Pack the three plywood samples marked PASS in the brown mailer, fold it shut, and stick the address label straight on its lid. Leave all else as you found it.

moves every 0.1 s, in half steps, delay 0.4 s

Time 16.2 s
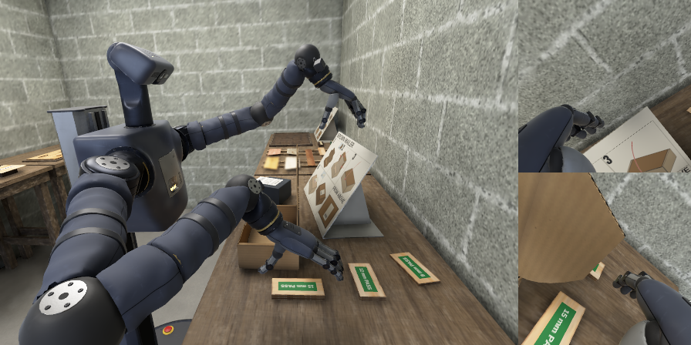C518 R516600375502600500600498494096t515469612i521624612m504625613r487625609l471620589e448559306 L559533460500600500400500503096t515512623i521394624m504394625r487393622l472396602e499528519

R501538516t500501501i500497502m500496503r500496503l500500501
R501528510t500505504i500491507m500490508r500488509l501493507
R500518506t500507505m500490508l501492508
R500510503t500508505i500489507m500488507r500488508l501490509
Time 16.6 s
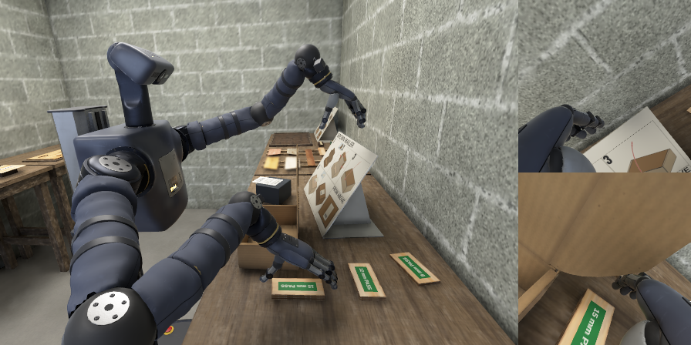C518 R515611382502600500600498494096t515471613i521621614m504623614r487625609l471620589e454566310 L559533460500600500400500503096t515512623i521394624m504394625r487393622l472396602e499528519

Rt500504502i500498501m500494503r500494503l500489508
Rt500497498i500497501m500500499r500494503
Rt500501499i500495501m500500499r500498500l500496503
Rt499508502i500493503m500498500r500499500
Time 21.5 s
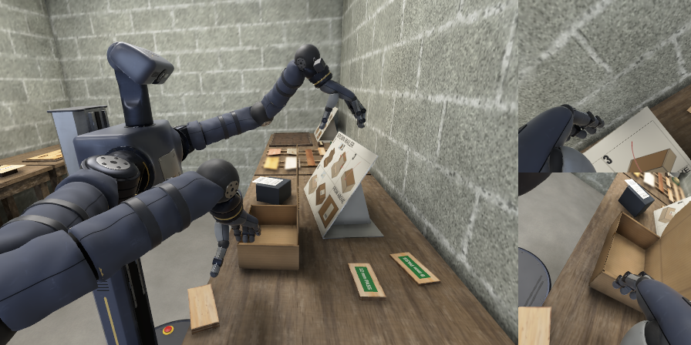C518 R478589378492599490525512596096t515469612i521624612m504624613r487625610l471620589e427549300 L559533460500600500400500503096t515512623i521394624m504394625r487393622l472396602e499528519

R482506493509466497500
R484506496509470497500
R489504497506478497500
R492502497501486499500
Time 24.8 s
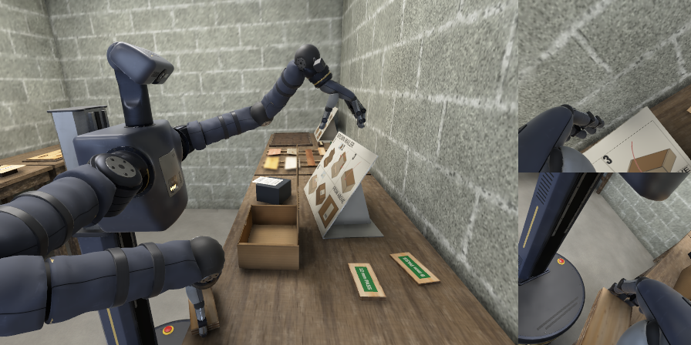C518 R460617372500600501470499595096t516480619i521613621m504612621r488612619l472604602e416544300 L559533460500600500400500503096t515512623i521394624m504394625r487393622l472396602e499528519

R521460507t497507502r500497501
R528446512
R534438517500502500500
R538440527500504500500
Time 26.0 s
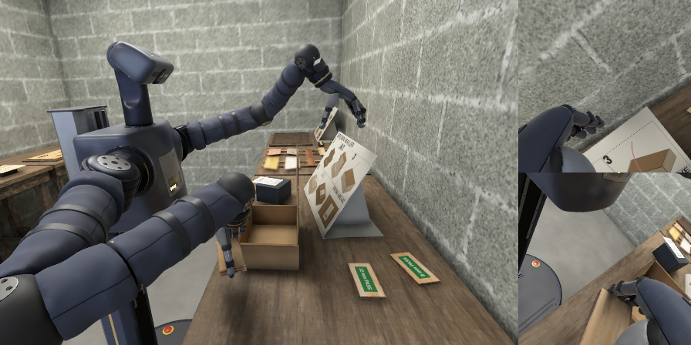C518 R477592389499600501479498598096t516480619i521612621m504611622r488611619l472604602e436554302 L559533460500600500400500503096t515512623i521394624m504394625r487393622l472396602e499528519

R541498585500516500500
R541506585501516499500
R541512585501518499500e569506564
R537514578501516499500e557502559
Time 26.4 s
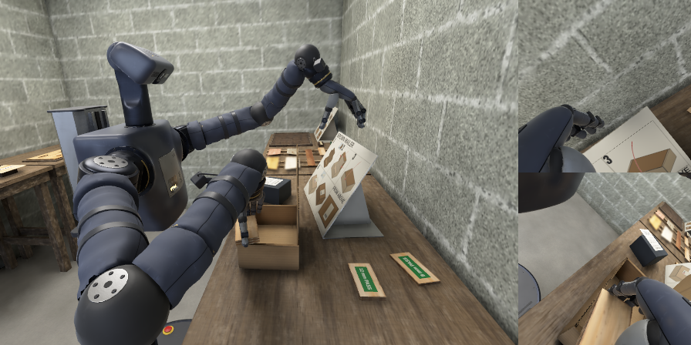C518 R486587407500600501492499600096t516480619i521612621m504611622r488611619l472604602e459559311 L559533460500600500400500503096t515512623i521394624m504394625r487393622l472396602e499528519

R532514567501512499500
R525512548501510499500
R515508530501508499500
R508504514
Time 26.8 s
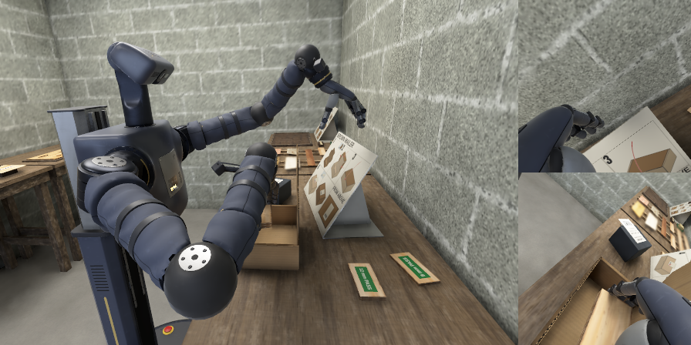C518 R495589426499600501505499600096t515480618i521612621m504611622r488611619l472604602e477561326 L559533460500600500400500503096t515512623i521394624m504394625r487393622l472396602e499528519

Rt499506502i500490504r500495502
hold
hold
R499502501i500492503r501494502
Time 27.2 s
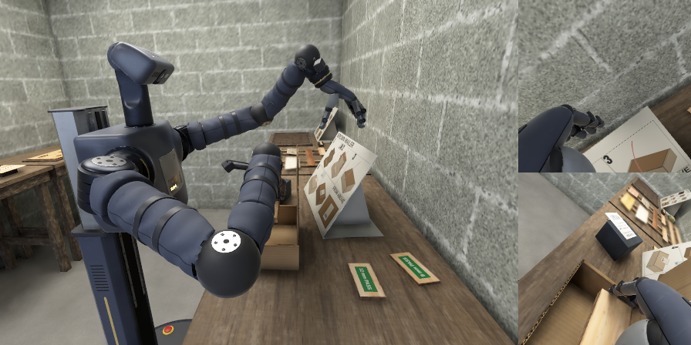C518 R500591436500600502511498599096t515480618i521612621m504611622r488611619l472604602e484562335 L559533461500600500400500503096t515512623i521394624m504394625r487393622l472396602e499528519

R499506501
R500514500
R499528499i500492503m500495502l500499501
R499542499t499511503i500493502m499493503r500497501l500497502
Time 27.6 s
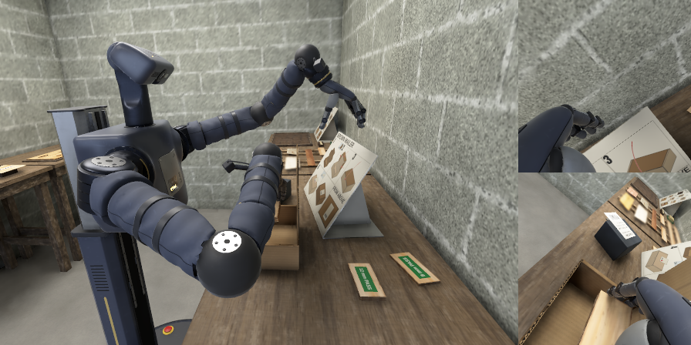C518 R501591436500600502511498599096t515480618i521611622m505611622r487610620l472604602e485562335 L559533460500600500400500503096t515512623i521394624m504394625r487393622l472396602e499528519

R500554500
R500560500t499510503i500496501m500496502l500497502
R497556500i500497501m500494502
R497550500t497507501r501493502
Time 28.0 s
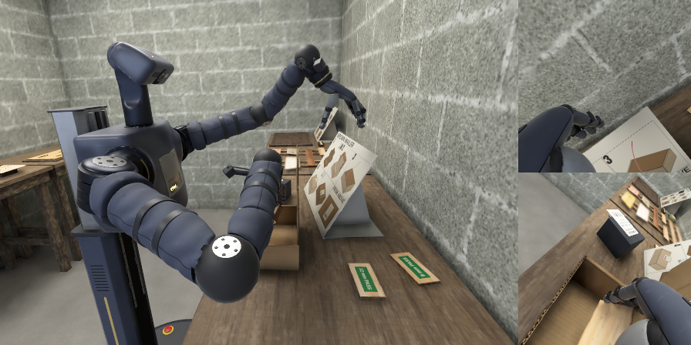C518 R500594436500600502511498599096t516482619i521601626m505609623r487611620l472604603e484564335 L559533460500600500400500503096t515512623i521394624m504394625r487393622l472396602e499528519

R500540500i500499500
R500534500t498505501m500495501r501495502
R499530499t500499500m500498500r500501500
R500528497t502494499i500502500m500504499r499506498l500501500
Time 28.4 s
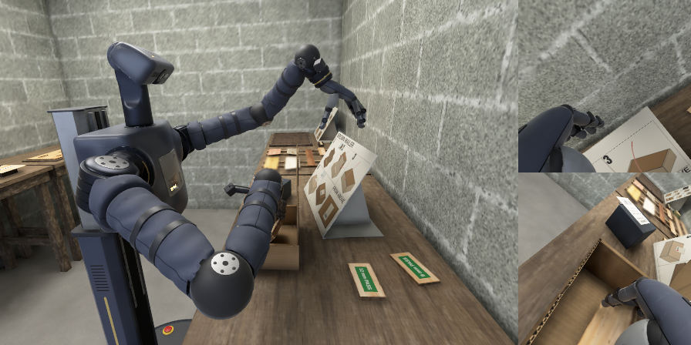C518 R500608436500600502511498599096t517486621i521594628m504608625r486614619l472599605e482571335 L559533460500600500400500503096t515512623i521394624m504394625r487393622l472396602e499528519

R499528499t502494498i500502500m500505499r499507497l500502499
R500528500t501494497i500503499m500505498r500506497l500502499
R501526501t499495497i501504498m500505497r500506496l500504498
Rt499489495i501522489m500512492r501509493l500516488
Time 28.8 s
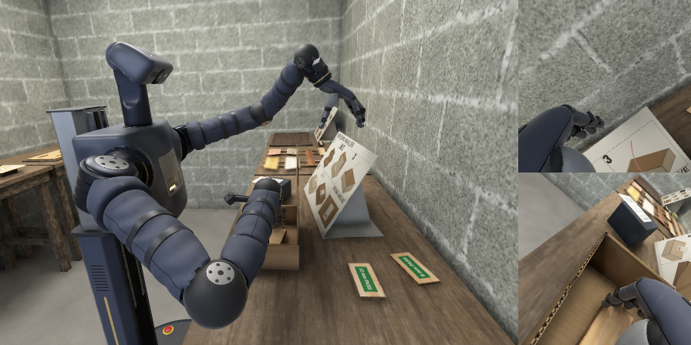C518 R500612437501600505511495599094t515490622i521593627m504606625r487610620l472599605e480574334 L559533460500600500400500503096t515512623i521394624m504394625r487393622l472396602e499528519

R500524500489500503500t500492496i501528485m500510493r501505496l500515488
Rt500494496i500523485r501501498l500511491
R501506501t499498498i500508494m500502498
Ri500500501
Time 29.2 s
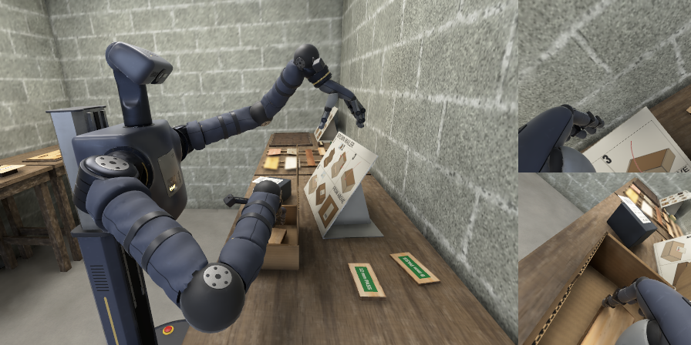C518 R500613436501600507511493599096t516481619i520596627m504613622r486619615l471603603e479575333 L559533460500600500400500503096t515512623i521394624m504394625r487393622l472396602e499528519

Rm501498501
Rl500502498
R500492500
R500482500
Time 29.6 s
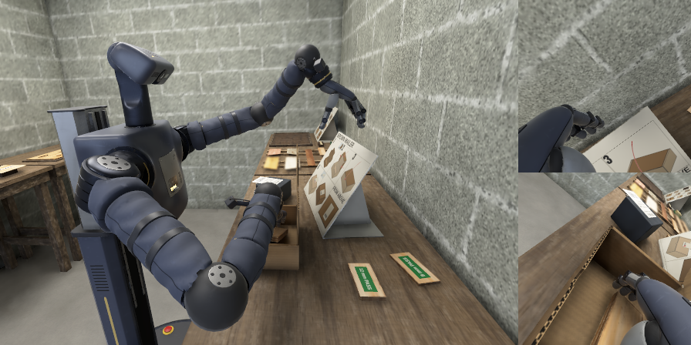C518 R500615437501600504511496599096t516474615i521623612m504623615r487622612l472615594e479576334 L559533461500600500400500503096t515512623i521394624m504394625r487393622l472396602e499528519

R500464500
R500446500
R500432497
R497422494500502500500t500502501i500498501m500499501r500498501l500498502e513454496
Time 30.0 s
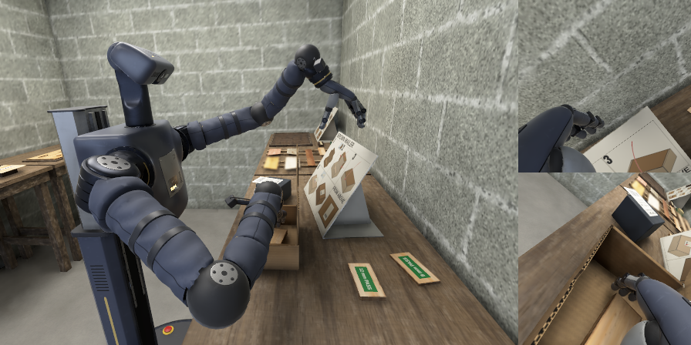C518 R500615436500600502511498599096t515473614i521621615m504621616r487622612l472616593e480575335 L559533461500600500400500503096t515512623i521394624m504394625r487393622l472396602e499528519

R496420482500506500500t500508505i500490507m500490507r500490507l500490508
R495422469500510500500t500512507i500488508m500488508r500488508l500489509
R492428452500514500500t500510506i500488507m500488507r500488507l500495503
R489434435499520501500m500495503r500494503l500497502
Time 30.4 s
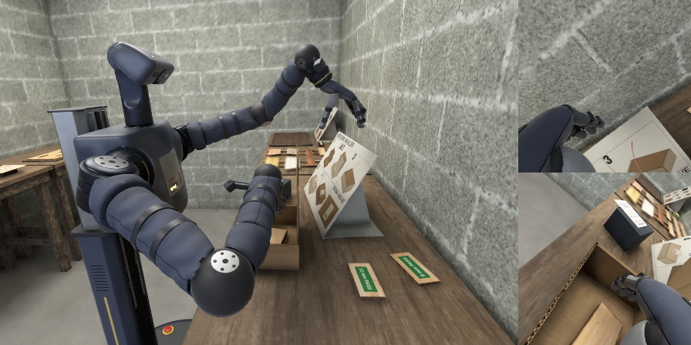C518 R500602436500600502511498599096t515473614i521621615m504621616r487622612l472616593e482570335 L559533460500600500400500503096t515512623i521394624m504394625r487393622l472396602e499528519

R485438425499524501500t500503502m499497502r500497502
R485440419499526501500t500503501i500499500m499500500
R487440418499528501500t500507502i500497501m500498500
R488442416500528503500t500501500i500501500m500499500
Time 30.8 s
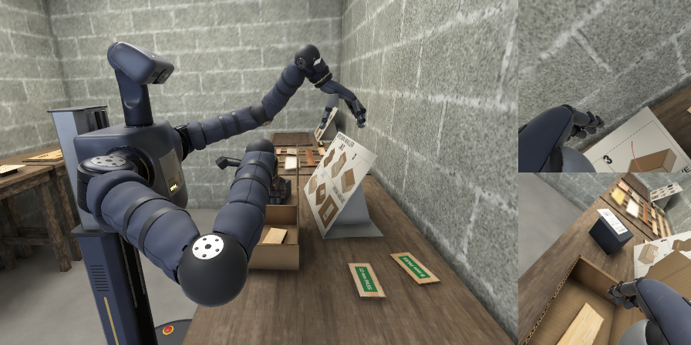C518 R499587429501600502519498598096t515483621i521609623m505610624r488610620l472606601e480560329 L559533461500600500400500503096t515512623i521394624m504394625r487393622l472396602e499528519

R494446416501526501500t500499500i500501500
R502452419500526500500
R514458422499528501500
R525464422499528501500e448482475
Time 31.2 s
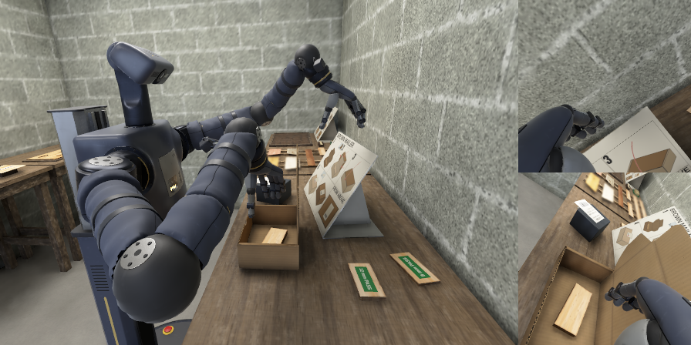C518 R495571409501600501540498591096t515490623i521605624m504607625r488607622l472605602e467552316 L559533460500600500400500503096t515512623i521394624m504394625r487393622l472396602e499528519

R535472424499526501500e454486484
R542478426499526501500
R552484427499528501500
R563490430499528499500
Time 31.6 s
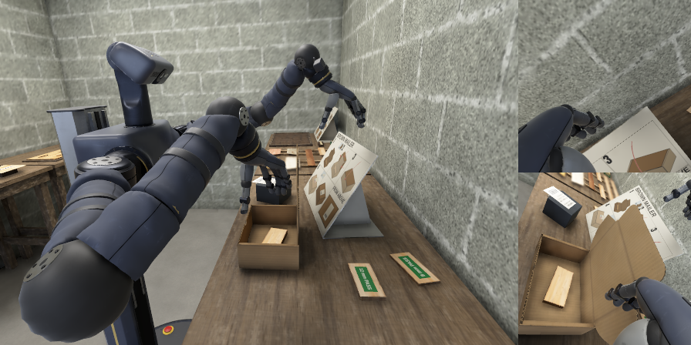C518 R497561391501600502559498581096t515488623i521606624m504606625r488607622l472605602e452547307 L559533460500600500400500503096t515512623i521394624m504394625r487393622l472396602e499528519

R571500436499528499500
R574506441497528500500
R573514454499526501500
R571520470500526500500
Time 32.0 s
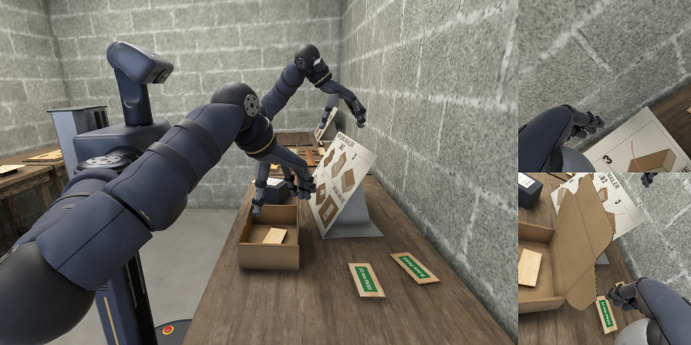C518 R507556375500600502574499567096t515488623i521606624m504606625r488607622l472605602e444545304 L559533460500600500400500503096t515512623i521394624m504394625r487393622l472396602e499528519

R568528484499528499500
R565534498499528499500
R559542515499528499500e541504519
R556550529499528499500
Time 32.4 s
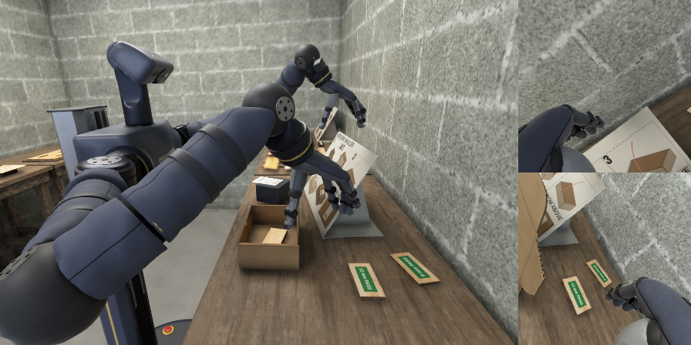C518 R523558363499600501587500550096t515488623i521606624m504606625r488607622l472605602e447546305 L559533460500600500400500503096t515512623i521394624m504394625r487393622l472396602e499528519

R555554544499526499500
R552562556499526499500
R550566563499528499500
R549568567500528500500
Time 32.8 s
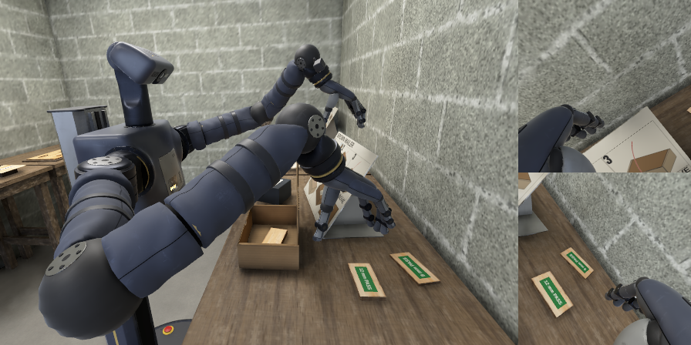C518 R536565362499600501595500532096t515488623i521606624m504606625r488607622l472605602e455548308 L559533460500600500400500503096t515512623i521394624m504394625r487393622l472396602e499528519

R545562563500524500500
R536554554499520499500
R526540538499516499500
R517526526500510497500
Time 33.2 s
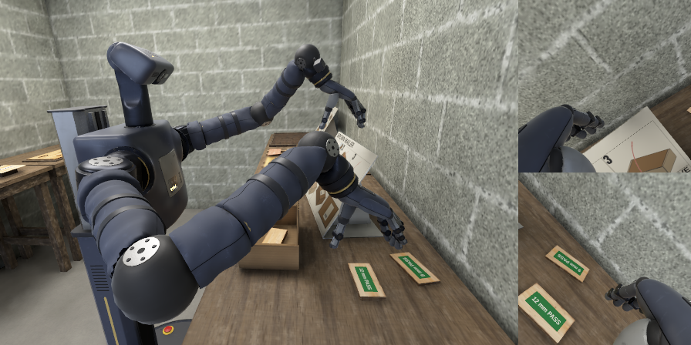C518 R549580375499600500600501509096t515488623i521606624m504606625r488607622l472605602e467552316 L559533460500600500400500503096t515512623i521394624m504394625r487393622l472396602e499528519

R508512514500504497500
R501502504500502500500
hold
hold
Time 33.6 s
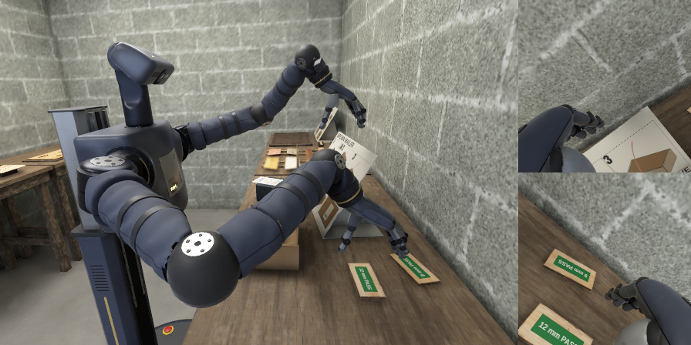C518 R557591385499600500600501495096t515488623i521606624m504606625r488607622l472605602e478557326 L559533461500600500400500503096t515512623i521394624m504394625r487393622l472396602e499528519

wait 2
R500500500i501500500m501500500r500489501l500496502
Ri502500500r500455492l501476507
Ri502500500m502500500r502436464l506444494
Rr503452446l507441466
